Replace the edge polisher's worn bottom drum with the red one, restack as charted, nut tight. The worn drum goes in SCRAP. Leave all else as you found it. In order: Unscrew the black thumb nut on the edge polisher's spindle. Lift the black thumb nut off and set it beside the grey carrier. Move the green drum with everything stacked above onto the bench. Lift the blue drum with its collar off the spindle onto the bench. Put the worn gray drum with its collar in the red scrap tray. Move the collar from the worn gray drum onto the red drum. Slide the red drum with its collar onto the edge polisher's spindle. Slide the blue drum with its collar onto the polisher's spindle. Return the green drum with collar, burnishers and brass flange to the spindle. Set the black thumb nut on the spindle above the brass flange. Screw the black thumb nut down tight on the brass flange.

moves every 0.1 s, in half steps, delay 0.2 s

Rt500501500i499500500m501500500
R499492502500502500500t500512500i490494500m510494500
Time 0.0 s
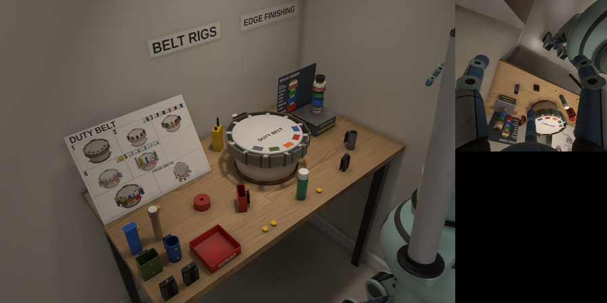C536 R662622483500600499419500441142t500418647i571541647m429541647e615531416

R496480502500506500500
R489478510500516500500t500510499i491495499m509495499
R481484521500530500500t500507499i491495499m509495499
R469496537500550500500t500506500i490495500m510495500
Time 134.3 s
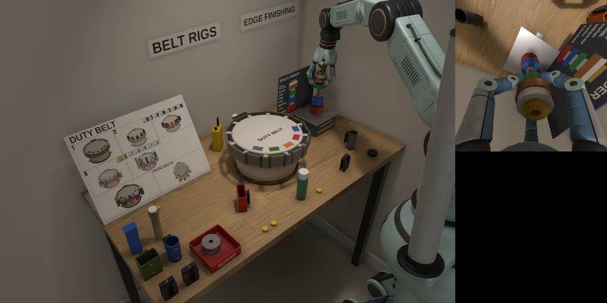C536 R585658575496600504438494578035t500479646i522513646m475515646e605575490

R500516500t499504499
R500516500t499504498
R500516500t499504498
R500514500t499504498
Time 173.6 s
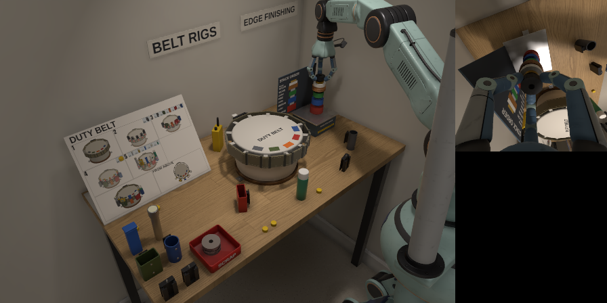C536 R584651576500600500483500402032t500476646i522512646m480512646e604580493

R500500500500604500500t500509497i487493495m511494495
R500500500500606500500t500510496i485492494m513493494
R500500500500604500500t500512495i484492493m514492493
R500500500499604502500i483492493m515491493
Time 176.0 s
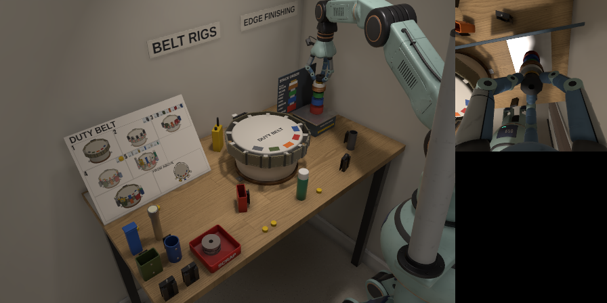C536 R584652576500600500598500480031t500477646i521512646m480512646e604579493

R499500502500606500500
R500500500500588500500
R500500500500546500500
hold
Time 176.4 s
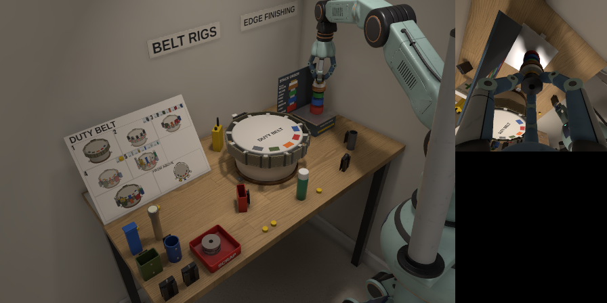C536 R584652576501600500558500418031t500477646i521512646m480512646e604579493

R502500501500502500500
hold
Rt500507497i490494496m509494496
Rt500501500i498499500m502499500
Rt500498500i502501500m499501500
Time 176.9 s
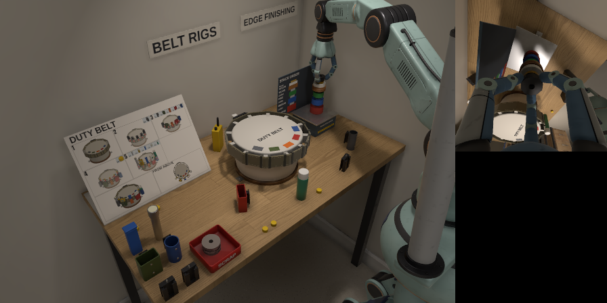C536 R584652576501600500552500415034t500475647i522512647m479513647e604579493

Rt500496500i503502500m497502500
Rt500495500i504503500m495503500
Rt500495500i504502500m495503500
Rt500497500i502501500m497502500
R498500499
R498500499500484500500
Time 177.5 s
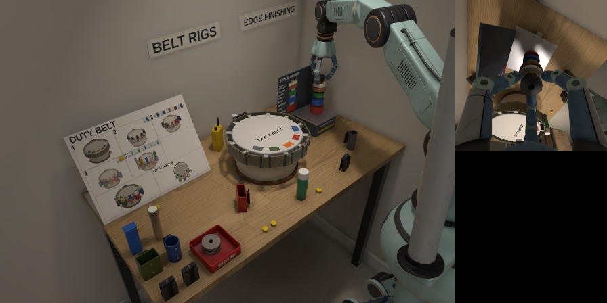C536 R584652576501600500552500415044t500470646i526515647m474515647e604579493

R500500500500444500500
R500500500500412500500
R500500500500400500500
R500500500500400500500
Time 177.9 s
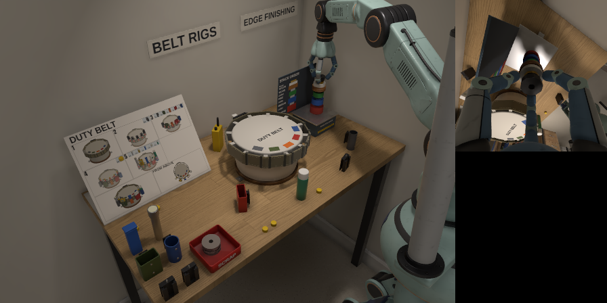C536 R584652576501600500574500433045t500470646i526515647m474516647e604579493

R500500500500398500500
R502500501502398501500
R502500501502400501500
R500498500500400500500
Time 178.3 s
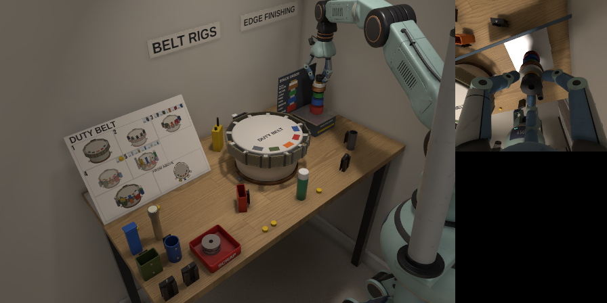C536 R584652576500600500600500503045t500470646i526515647m474516647e604579492

R500500500500398500500
R500500500500396500500
R500500500500398500500
R500500500500398500500
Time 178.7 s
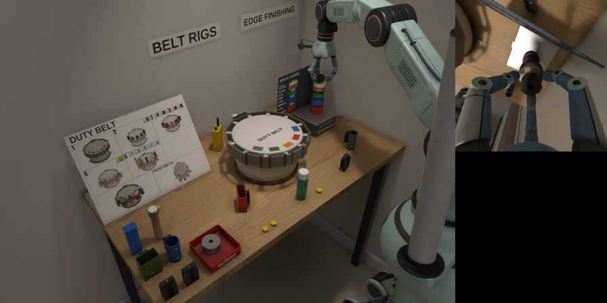C536 R584652576500600500569500572045t500470646i526515647m474516647e604579492

R500500500500400500500
R500500500501398498500
R500500500501400498500
R500500500500398500500
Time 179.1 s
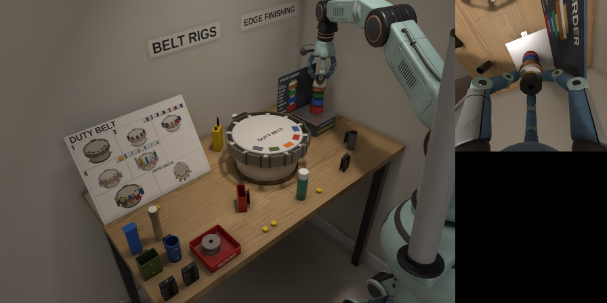C536 R584652576500600500499500600045t500470646i526515647m474516647e604579493

R500500500500398500500
R500500500500400500500
R500500500500398500500
R500500500500398500500
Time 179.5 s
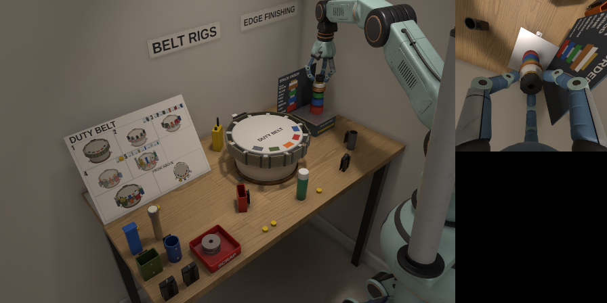C536 R584652576500600500430500571045t500470646i526515647m474516647e604579493

R501500498500400500500
R501500498500398500500
R500500500502398501500
R500502500502398501500
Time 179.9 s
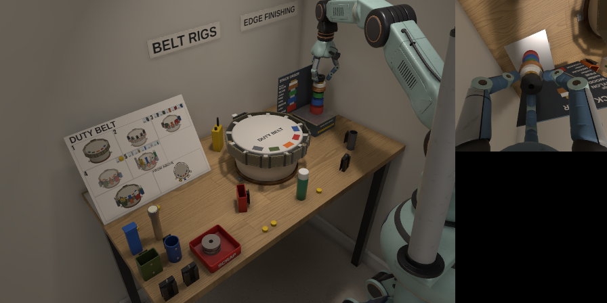C536 R584652576500600499400500502045t500470646i526515647m474516647e604579493

R500500500501400498500
R500500500501398498500
R500500500500400500500
R502500501500414500500
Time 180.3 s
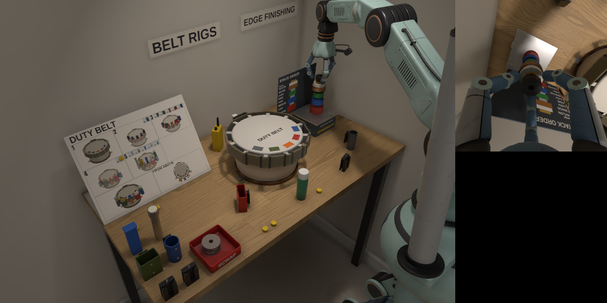C536 R584652576500600500427500431045t500470646i526515647m474516647e604579493

R502500501500454500500
R500500500
hold
hold
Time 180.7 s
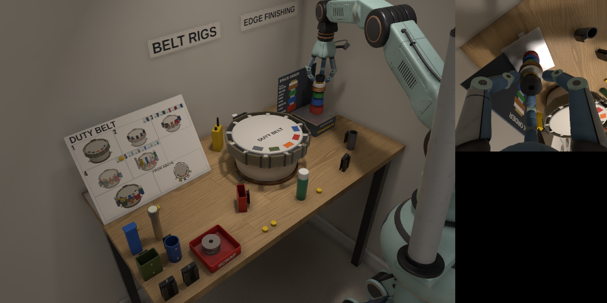C536 R585652576500600499469500405045t500470646i526515647m474516647e604580493

Rt500504500i495497500m504497500
hold
Rt500504500i495497500m504497500
Rt500504500i495497500m505497500
Rt500504501i499500500m501500500
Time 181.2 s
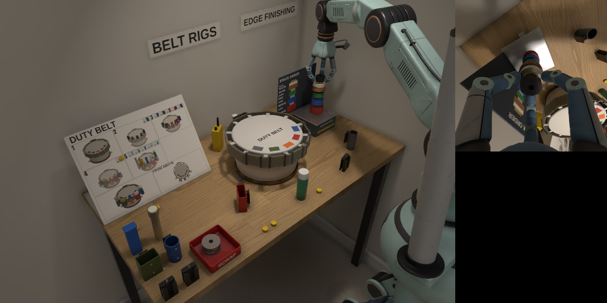C536 R584652576500600499468500405038t500473646i523513647m476514647e604580493

Rt500502500
Rt500508497i486493494m513492494
Rt500519490i473484484m527484484
Rt500528484i463479473m537479474
hold
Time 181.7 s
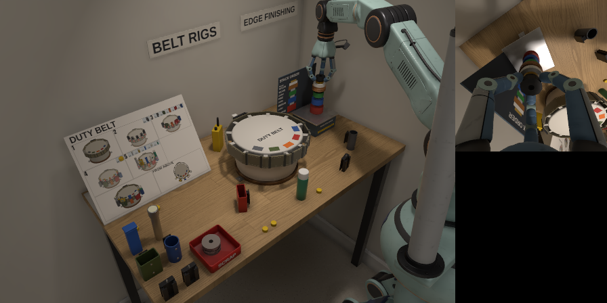C536 R585652576500600499468499405032t500477646i520512647m478512647e604580493

R500498500502516501500i465480474
R500498500500556500500t500526485
R500498500500590500500
R500498500500602500500
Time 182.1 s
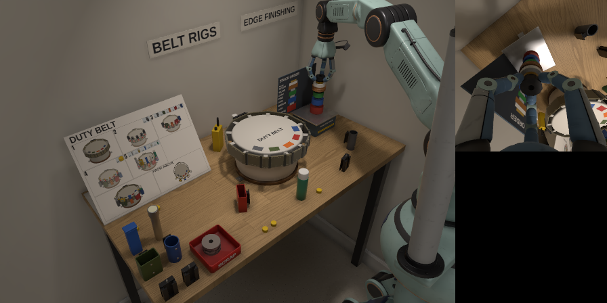C536 R584652576500600499443500418030t500478645i521510646m480513646e604579493

R500498500500606500500
R500498500500606500500i463482474m533478475
R500498500500604500500
R500498500500606500500
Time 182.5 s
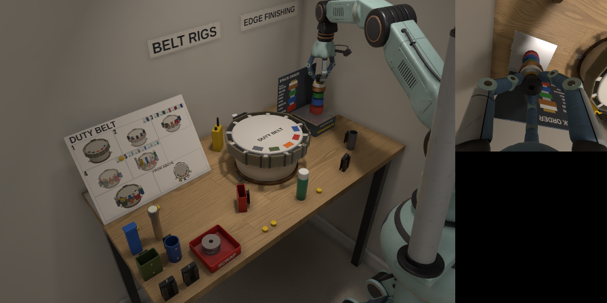C536 R584652576500600500404500473030t500478645i521510646m481514646e604579493

R502498501500606500500
R502498501500604500500
R502498501499606502500
R502498501499606502500i463483474m532477476
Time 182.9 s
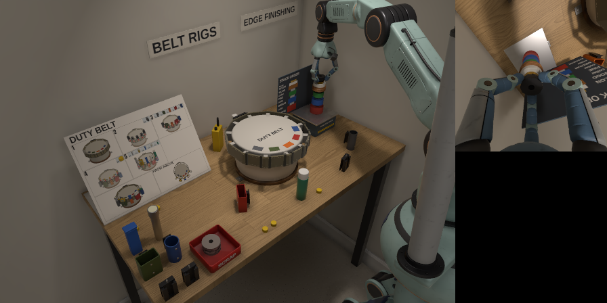C536 R584652576500600500413500550030t500478646i521510646m480513646e604579493

R502498501500606500500
R502498501500606500500
R502498501500604500500i462483473
R502498501500606500500
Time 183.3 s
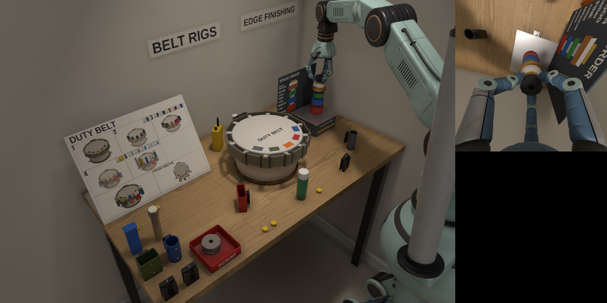C536 R584652576500600500475500597030t500477646i521510646m480512646e604579492

R502498501500596500500
R502498501500570500500
R503498502500546500500
R504498500500538500500
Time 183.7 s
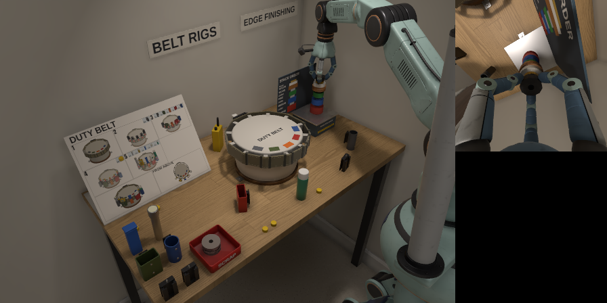C536 R584652576500600500542500591030t500477646i520511646m480512646e604579492

R503498499500538500500
R503498499500538500500
R503498499500538500500
R503498499499538502500
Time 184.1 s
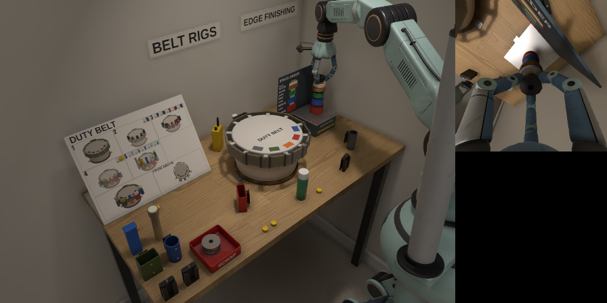C536 R584652576500600500566500575030t500477646i520510646m480512646e604579492

R503498499499538502500
R503498499500538500500
R503498499500538500500
R503498499500538500500
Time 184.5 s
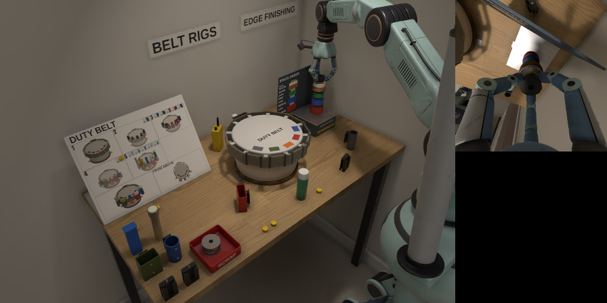C536 R584652576500600500585500553030t500477646i520510646m480512646e604579492

R503498499498538499500
R503498499498536499500i463484474m533479476
R503498499500536500500
R503498499500538500500
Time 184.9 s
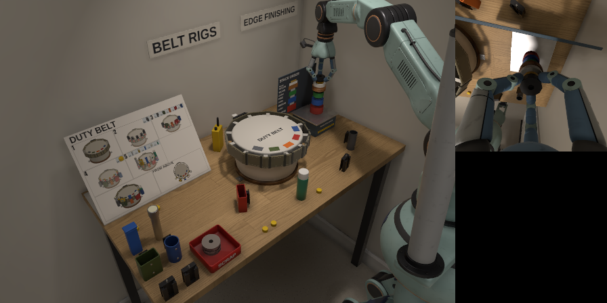C536 R584652576500600500597500524030t500477646i520511646m479512646e604579493

R503498499500538500500
R503498499500538500500
R503498499500538500500
R502498501500538500500i461487474m530476477
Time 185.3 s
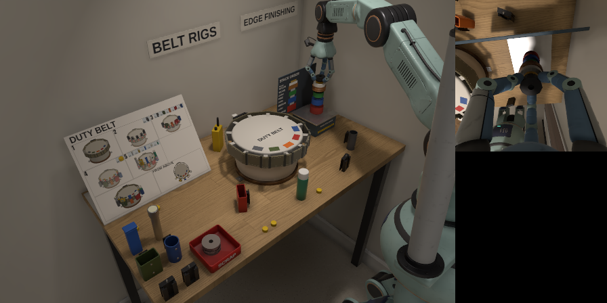C536 R584652576500600500600500499030t500477646i522508646m481514646e604579492

R502498501500534500500i459489474m528474477
R504498500500526500500i459491474m527471477
R504498500500518500500
R500500500500496500500t501527485i457494473m524468477
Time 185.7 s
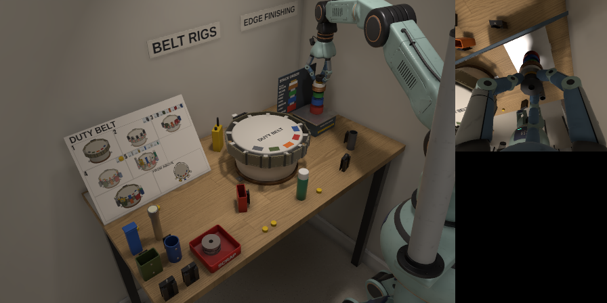C536 R584652576500600500597500476030t500477645i523505646m484517646e604579492

hold
Rt501527485i457495473m524466476
hold
R500500500500502500500
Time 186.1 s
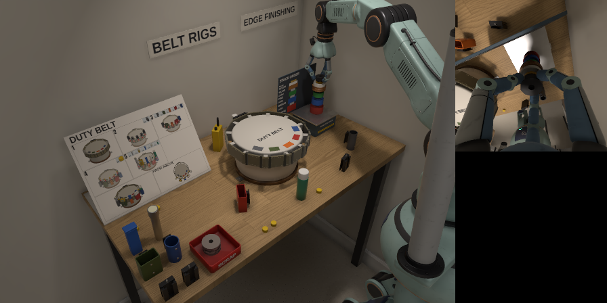C536 R584652576500600500598500479030t500477645i522506646m484517646e604579493

Rt501518491i468491482m517475486
Rt500504498i492499498m504494498
Rt500499500i501501500m499501500
R500500500t500497500i503503500m497502500
Rt500494500i506506500m493502500
Rt500483500i513512499m483505500
Rt500486501i510512500m485503500
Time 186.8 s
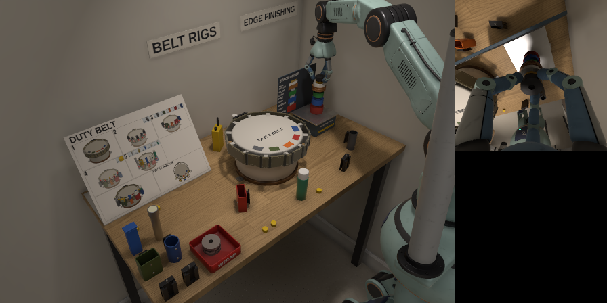C536 R584652576500600500598500478037t500474646i525507646m481519646e604579493

Rt500492500i506509500m489501500
Rt500498500i501504500m496499500
hold
R500496500
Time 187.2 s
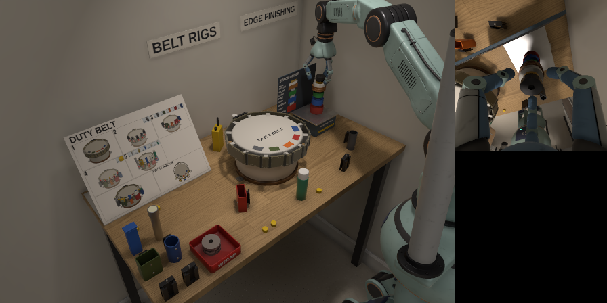C536 R584652576500600500597500478064t500460646i535519646m466521646e604579493

R500482500m500499500
R500464500
R501442498
R506428494
